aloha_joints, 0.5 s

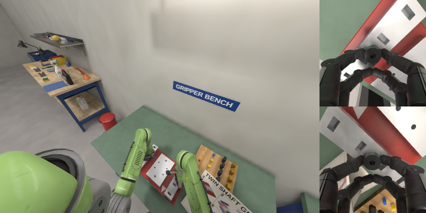R joints -33 -12 23 102 118 150 127, 357 -17 139, 0 0 -100, 91 42 0, 21, tips 19 -18 146, 18 18 146, -18 5 142, -18 -5 142. L joints 6 -33 64 72 134 130 -121, 412 229 140, 0 -1 -100, 36 -93 0, 22, tips 19 19 147, 18 -19 146, -18 -6 143, -18 6 142. Torso joints 839. Base. Camera 114 29 896, 72 25 -64, 33 -94 0
[0.097, -0.570, 1.112, 1.256, 2.330, 2.263, -2.115, 0.17, 0.019, 0.019, 0.147, 0.018, -0.019, 0.146, -0.018, -0.006, 0.143, -0.018, 0.006, 0.142, -0.582, -0.203, 0.396, 1.788, 2.063, 2.612, 2.212, 0.16, 0.019, -0.018, 0.146, 0.018, 0.018, 0.146, -0.018, 0.005, 0.142, -0.018, -0.005, 0.142, 0.839, 0.000, 0.000, 0.000]

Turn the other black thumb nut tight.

[0.134, -0.667, 1.298, 1.104, 2.395, 2.149, -2.811, 0.05, 0.019, 0.003, 0.140, 0.018, 0.003, 0.137, -0.018, 0.005, 0.138, -0.018, -0.005, 0.137, -0.601, -0.158, 0.253, 1.912, 2.001, 2.685, 2.885, 0.04, 0.019, 0.003, 0.136, 0.018, -0.014, 0.130, -0.018, -0.012, 0.132, -0.018, 0.013, 0.132, 0.839, 0.000, 0.000, 0.000]
